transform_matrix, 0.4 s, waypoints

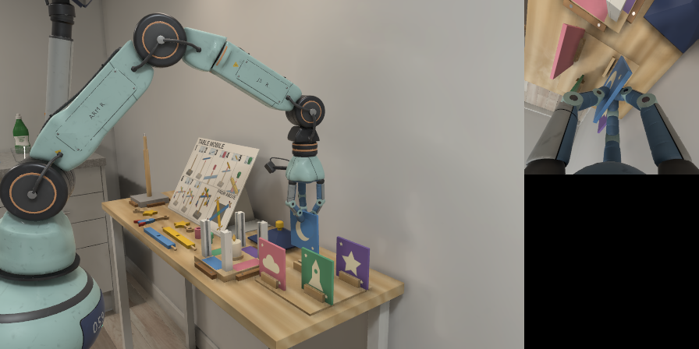R 525 95 151, 0 0 -100, 87 50 0, 1, tips 0 -11 146, 6 5 145, -4 5 146. Base. Camera 335 -856 462, 9 97 -21, 100 -10 -2
matrix: -0.498 0.867 0.002 0.525 0.867 0.498 -0.001 0.095 -0.002 0.001 -1.000 0.151; gripper: 0.001; thumb: 0.000 -0.011 0.146; index: 0.006 0.005 0.145; middle: -0.004 0.005 0.146
base: 0.000 0.000 0.000

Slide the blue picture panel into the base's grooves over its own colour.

matrix: -0.500 0.866 0.009 0.470 0.866 0.500 -0.022 0.112 -0.024 -0.003 -1.000 0.222; gripper: 0.033; thumb: 0.000 0.017 0.128; index: -0.024 -0.014 0.116; middle: 0.024 -0.015 0.117
